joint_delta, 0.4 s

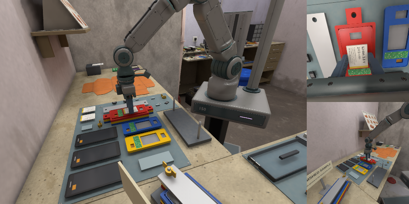R joints 35 30 -9 103 6 48 -2, 437 -332 44, 0 0 -100, 69 72 0, 45. Torso joints 419. Base. Camera 879 37 371, -77 -43 -47, -47 88 -4

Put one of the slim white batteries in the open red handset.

R500500500501500499500510 B500500500
